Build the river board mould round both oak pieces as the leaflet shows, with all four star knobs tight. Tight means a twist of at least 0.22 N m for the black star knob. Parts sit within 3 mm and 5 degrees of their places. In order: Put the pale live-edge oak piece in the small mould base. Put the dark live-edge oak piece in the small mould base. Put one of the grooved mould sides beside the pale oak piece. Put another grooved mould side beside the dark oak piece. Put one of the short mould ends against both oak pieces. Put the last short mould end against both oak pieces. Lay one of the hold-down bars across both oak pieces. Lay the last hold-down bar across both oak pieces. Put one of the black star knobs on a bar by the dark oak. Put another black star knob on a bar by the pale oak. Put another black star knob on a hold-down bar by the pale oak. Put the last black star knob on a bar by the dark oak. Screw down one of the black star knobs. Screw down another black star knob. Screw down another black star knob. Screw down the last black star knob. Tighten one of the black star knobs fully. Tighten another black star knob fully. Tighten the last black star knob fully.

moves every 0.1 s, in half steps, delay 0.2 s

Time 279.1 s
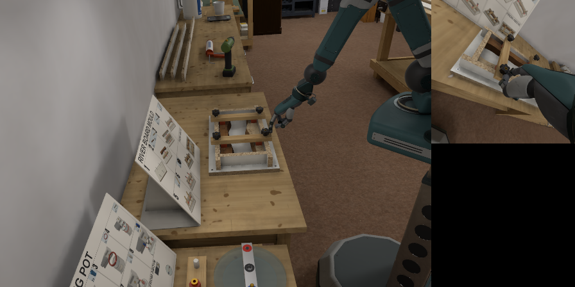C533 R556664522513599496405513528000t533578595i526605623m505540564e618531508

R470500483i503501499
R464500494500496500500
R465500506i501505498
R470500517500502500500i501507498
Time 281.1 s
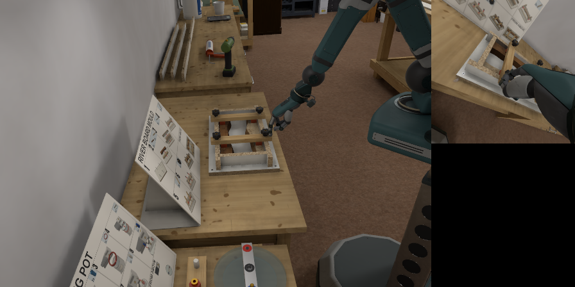C533 R551664519513599497404513524000t533578595i528599625m505540564e616532507

R479500525500504500500i502507497
R494500532499508498500i501507497
R508500531500508500500i499506498
R521500529500508500500i497503499
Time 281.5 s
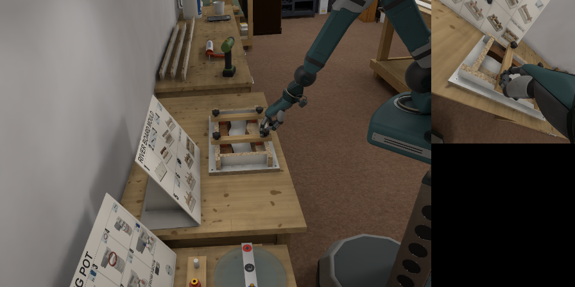C533 R547665522514599496404514526000t533578595i535608621m505540564e614534509

R530498517500506500500i496501500
R535498507500504500500i496499501
R535500494i495494503
R530500480500498500500i496492504
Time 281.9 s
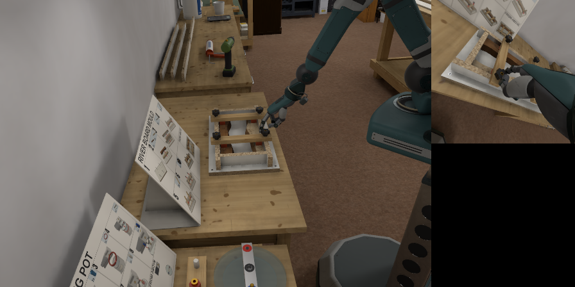C533 R551665526513599496406514530000t533578595i531618617m505540564e616533510

R519500471500494500500i498490505
R505500466500490500500i500491504
R489500466500490500500i505494503
R477502469500490500500
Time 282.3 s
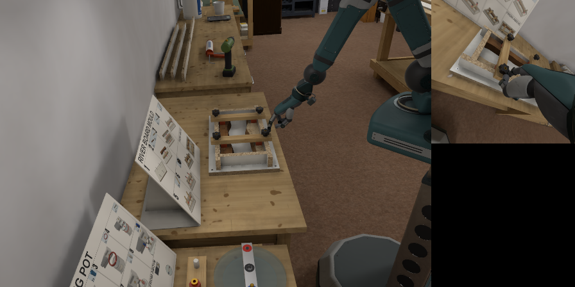C533 R556664523513599496405514528000t533578595i522608622m505540564e618531508

R467502479500492500500i506500500
R462500493i505505498
R464500504i504508497
R469500518500502500500i502510497
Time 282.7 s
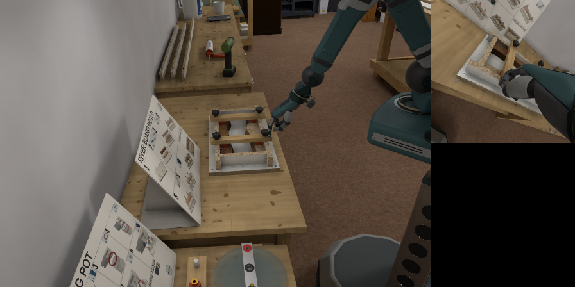C533 R551665519513599497404514523000t533578595i529600625m505540564e616532507

R480500527500506500500i501508497
R494500532500508500500
R507500530500508500500i499504498
R519500526500508500500i496502499
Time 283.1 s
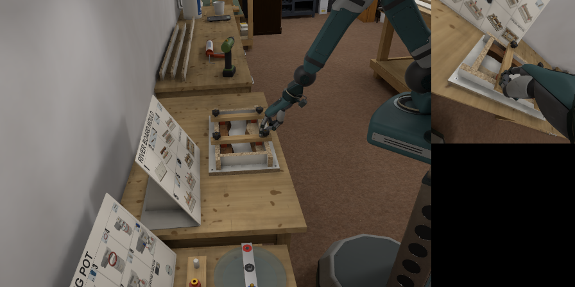C533 R547665523514599497404514526000t533578595i534611621m505540564e613534509

R530500517500506500500i494499500
R536500508500504500500i494498501
R532500503i494492504
Ri495487506
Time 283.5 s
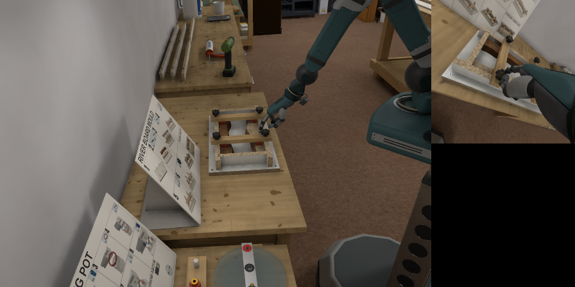C533 R551665526513599496405514529000t533578595i531621615m505540564e616533510

R513500498i496484508
Ri499490504
R499500498500500500500
R505500494i501494502
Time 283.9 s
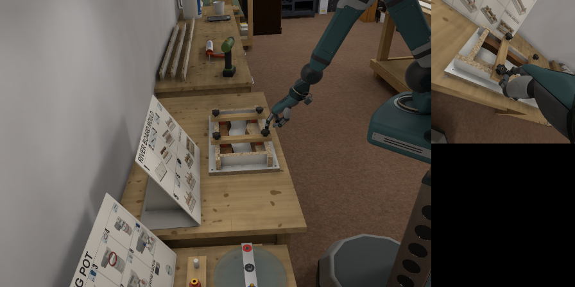C533 R554665526513599496406514530000t533578595i525610621m505540564e617532510

R514500482500496500500
R513500473500494500500i502498501
R503500470500492500500i503502499
R490500473500492500500
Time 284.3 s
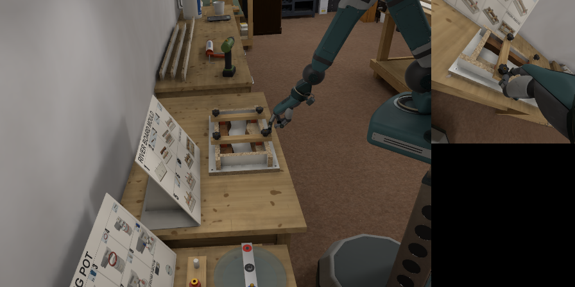C533 R556665523513599496405514528000t533578595i526604623m505540564e618531509

R478502477500492500500
R469502485500494500500i503505498
R465500496i502506498
R463502507i502508498
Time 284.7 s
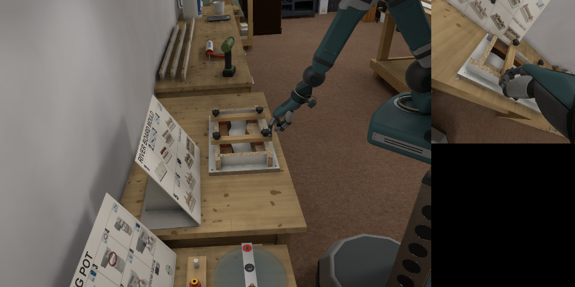C533 R553665519513599497404513523000t533578595i528600624m505540564e616532507

R470502520499504498500i500508498
R485498526500506500500i499507498
R498500531500508500500i499507498
R509500528500508500500i499501499
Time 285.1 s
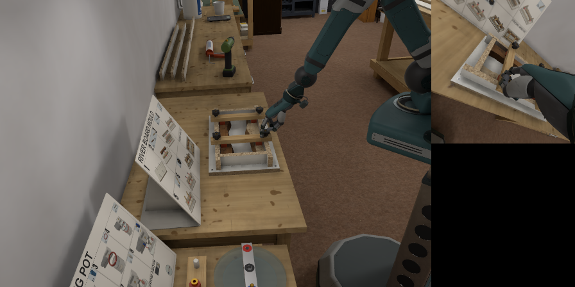C533 R547665521513599497404514525000t533578595i530611621m505540564e613534508

R521500525500508500500i498500500
R525496521500506500500
R522490516500504500500i499497501
R516482511500504500500i499496502
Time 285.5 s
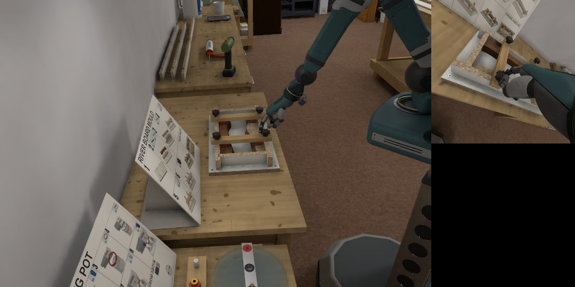C533 R550665526513599496405514530000t533578595i530616619m505540564e615533510

R508472507i499495502
R502472506i500497501
R500486503
hold
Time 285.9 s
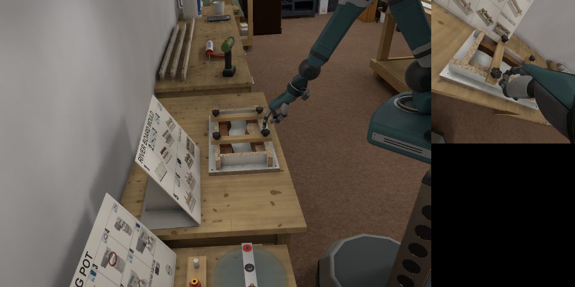C533 R552660528513599496406513531000t533578595i528610621m505540564e620530509

hold
R506494515500504500500
R517488533500510500500
R526490555500516500500
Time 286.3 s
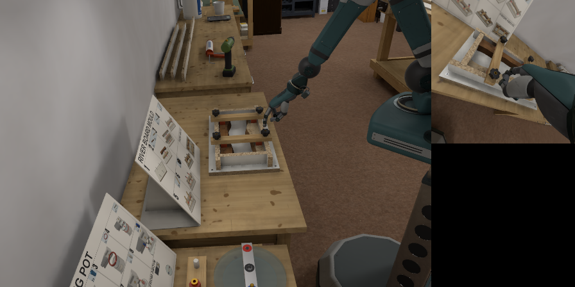C533 R552659529513599496406514532000t533578595i529609621m505540564e621530510

R535494574500520500500
R537498587500524500500
R537500594500524500500
R527500594502522499500
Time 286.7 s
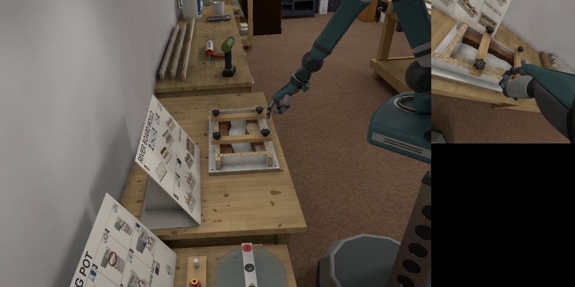C533 R558657543512599493412513545000t533578595i529609621m505540564e624529514

R514500589500520500500
R493502575500514500500
R481506559500508500500
R476512542
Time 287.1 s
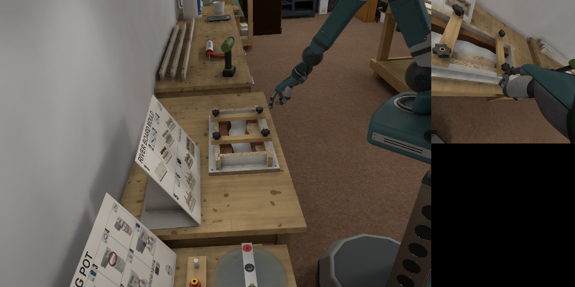C533 R560658560511599491419514557000t533578595i529609621m505540564e624531520

R480518530
R489526518
R496528511
R498518504501500502500
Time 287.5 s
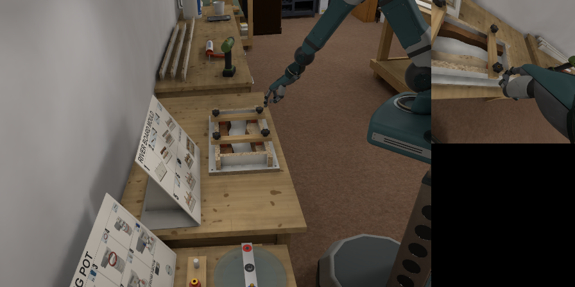C533 R556662567511599492420514559000t533578595i529609621m505540564e619535525

hold
R502500499500500500500
hold
R500500497
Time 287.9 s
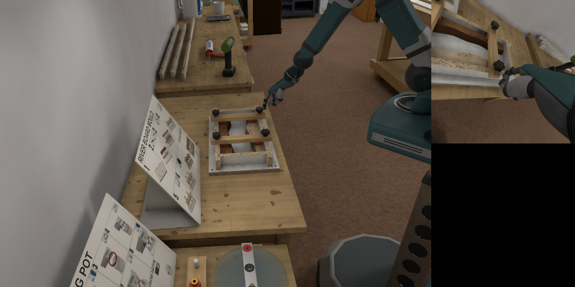C533 R556664567511599492420514559000t533578595i529609621m505540564e617537526

R501500482500496500500
R498498464500492500500
R487498462500492500500
R477500469500492500500
R471500481500492500500
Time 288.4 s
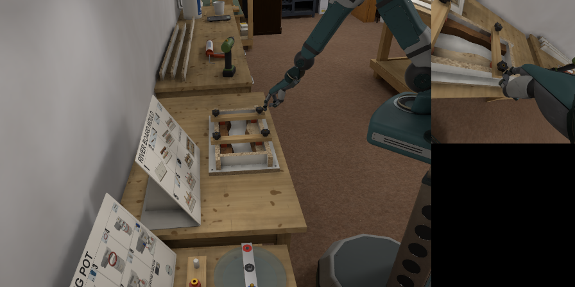C533 R556664562511599492418514556000t533578595i529609621m505540564e617536524

R466500491500494500500
R463502500
R464502512i502507498
R473500525i500508497
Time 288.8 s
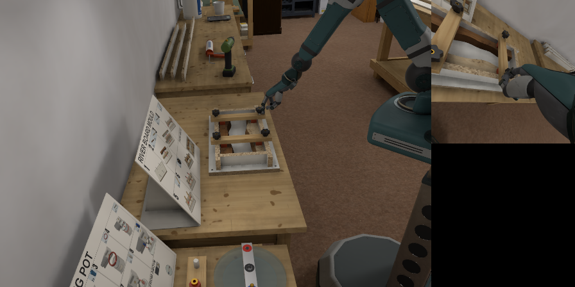C533 R550663559512599493416513552000t533578595i528603623m505540564e614537523

R487500532500504500500i500508497
R501500534500506500500i498507497
R511500532500508500500
R522500523500508500500
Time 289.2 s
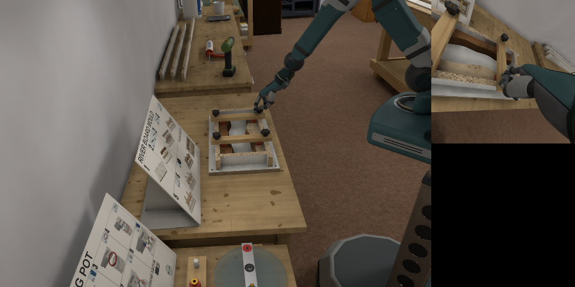C533 R545664563512599493416514553000t533578595i531611620m505540564e613539526

R532500513500506500500i497499501
R533500501500504500500i499496502
R532500489
R526500478500500500500i501495502
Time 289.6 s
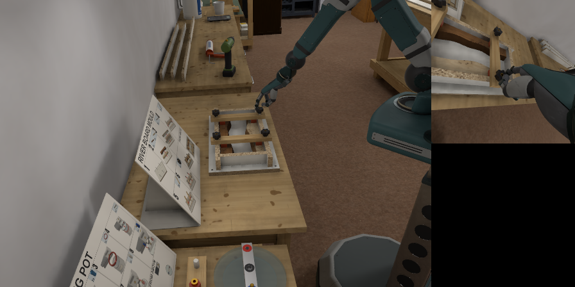C533 R550664567511599492418514556000t533578595i529616618m505540564e615538526

R516500471500496500500i502494502
R501500467500494500500i503494503
R486500468500492500500i503494502
R474502475500490500500i504497501
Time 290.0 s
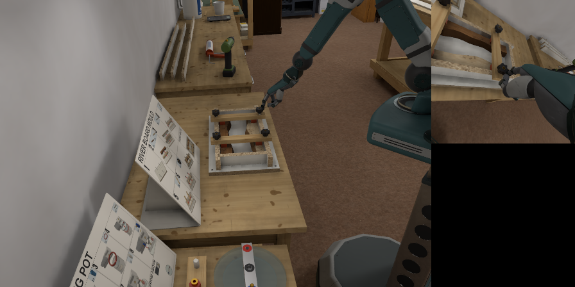C533 R555664563511599492419513556000t533578595i525612620m505540564e617536524

R465502483i504500500
R462502498499494498500i505503499
R463502510
R472502523500500500500i502508498
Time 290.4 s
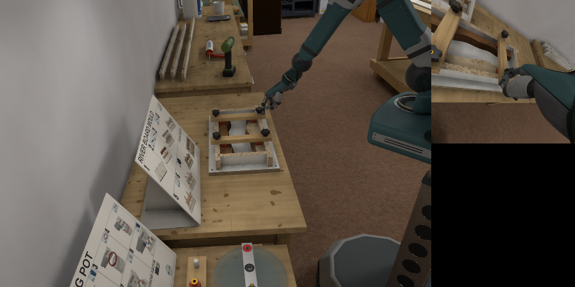C533 R550664559511599493416513553000t533578595i528602624m505540564e614537523

R483500530500504500500i501505499
R498500531500506500500i498506498
R511500532500508500500i497504498
R523500525500508500500i496505498
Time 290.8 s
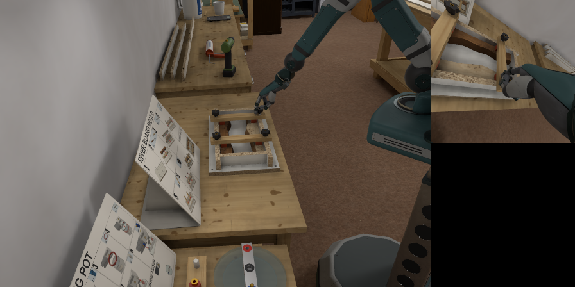C533 R545664563512599493416514553000t533578595i534608622m505540564e612539526

R533500515500506500500i495501500
R536500501500504500500
R532500489i497497501
R526500478i498496502
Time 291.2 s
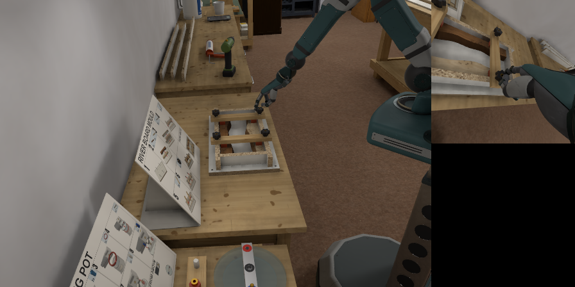C533 R550664567511599492418513556000t533578595i530616619m505540564e615538526

R516500471500496500500i500495502
R502500469500494500500i501494502
R487502469499492498500i502493503
R473502473499490498500i504495502
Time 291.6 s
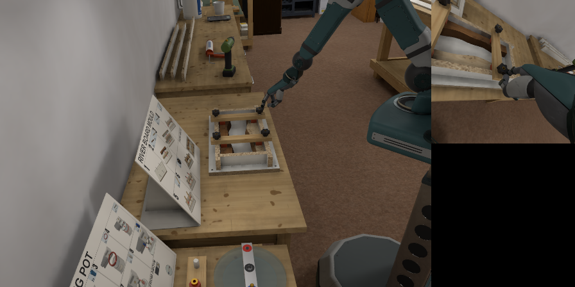C533 R555664563511599492418513556000t533578595i524614620m505540564e617536524

R464500482500490500500i505498501
R460502497i505501500
R461502511i506505498
R469502523499500498500i505509497
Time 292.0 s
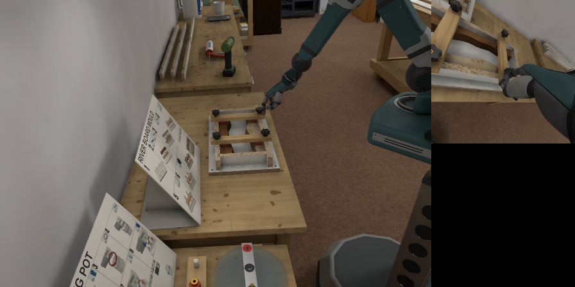C533 R551664559511599493416513553000t533578595i526600624m505540564e615537523

R483502530499504498500i502510497
R498500534500506500500i501508498
R511500532500508500500i498507498
R523500525500508500500i496504499
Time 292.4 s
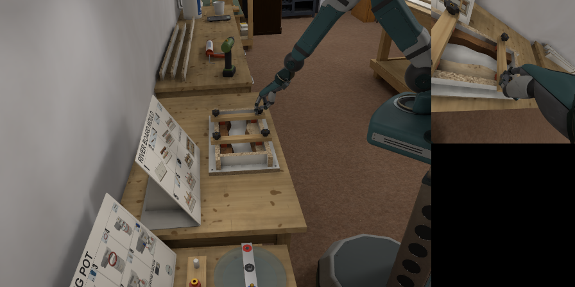C533 R545664563512599493416514553000t533578595i534608622m505540564e612539526

R532500513500506500500i495502499
R536500501500504500500i497500500
R533500491i497498501
R521500492i498494503
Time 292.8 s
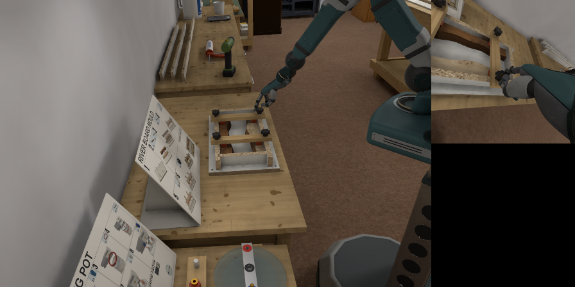C533 R550664567511599492419514556000t533578595i531617618m505540564e615538527

Ri499493503
hold
Ri500493503
R501500494i501493503
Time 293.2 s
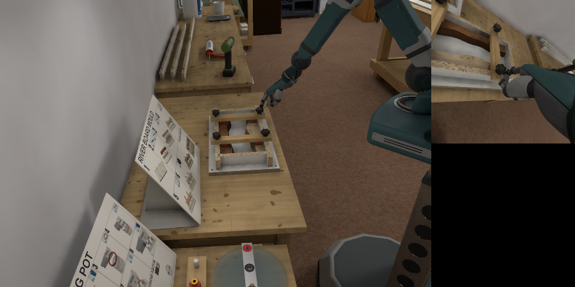C533 R553664566511599492419514557000t533578595i528614620m505540564e616537526

R505500484500498500500i501492503
R505500474500496500500
R499502468500494500500i502495501
R487500469500492500500
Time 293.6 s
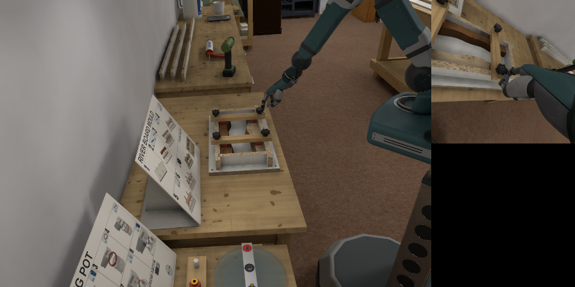C533 R554664564511599492419514557000t533578595i527608622m505540564e617536525

R476500478500492500500i503500500
R468500487500492500500i503501499
R464500499
R464500512i502503499
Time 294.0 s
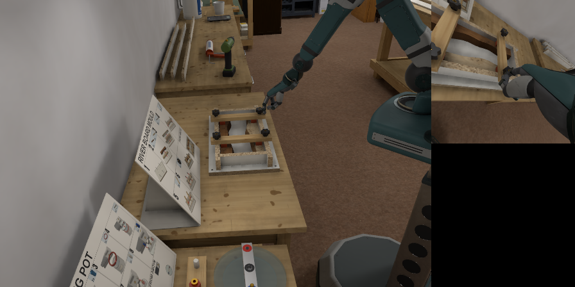C533 R552664559511599493416513553000t533578595i528602624m505540564e615537523

R472502523500502500500i501506498
R485500531500504500500i500507498
R499500533500506500500i500507498
R512500533500508500500i496506498
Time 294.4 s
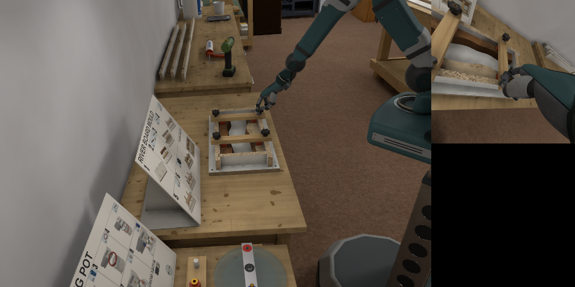C533 R546664561512599493416514552000t533578595i532603623m505540564e612539525

R525500527500508500500i495505499
R532500516500506500500i494503500
R536500501500504500500i496503500
R534500489i497499501
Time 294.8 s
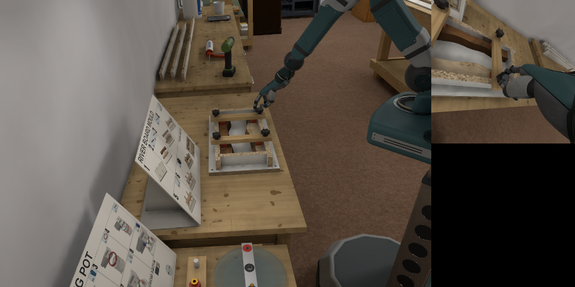C533 R548664567511599492418514556000t533578595i531615619m505540564e614539527

R527500480i498498501
R517500473500498500500i500495503
R502500469500494500500i501495503
R487500469500492500500i504494503
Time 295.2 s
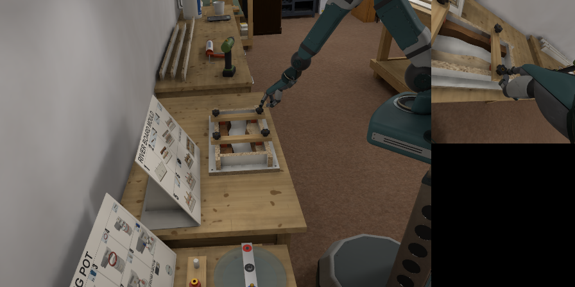C533 R554664564511599492419513557000t533578595i525619618m505540564e617537525

R473500473499490498500i507489504
R463502477500490497500i511492503
R454502489i511496501
R458502504i506501499
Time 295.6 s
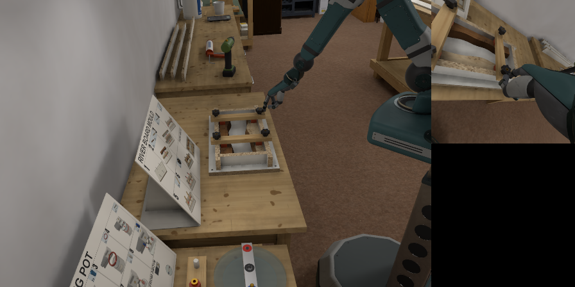C533 R553664560511599492417514554000t533578595i522604624m505540564e615537524

R468502521i504504498
R483502530500502500500i502506498
R497500532500506500500i500508498
R512500533500508500500i497508498
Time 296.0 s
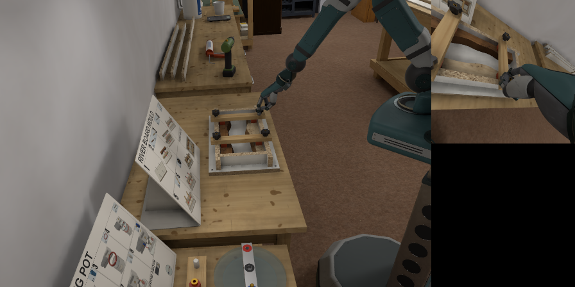C533 R546664561512599493415514552000t533578595i533599624m505540564e612539525

R526500528500508500500i495509497
R534500519500508500500i494505498
R537498503500506500500i494501500
R534500489i496497502
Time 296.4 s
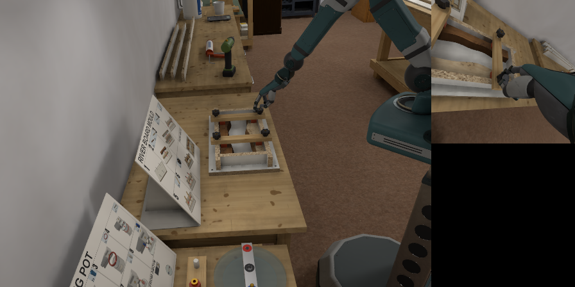C533 R547665566512599493417514555000t533578595i534613620m505540564e613539527

R526500478500500500500i497494503
R516500471500496500500
R502500469500494500500i501495502
R487500469500492500500i502495502
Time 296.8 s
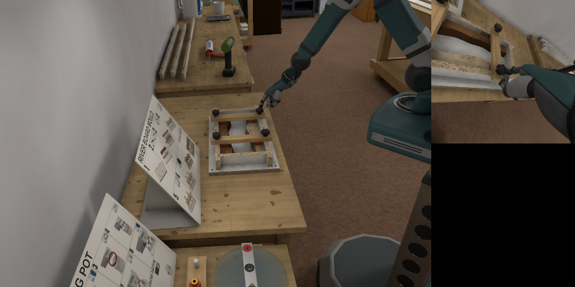C533 R554664564511599492419514557000t533578595i525616619m505540564e616537525

R473500473500492500500i504496501
R463500480500492500500i505499500
R460500497500494500500i505502499
R462502513i505506498
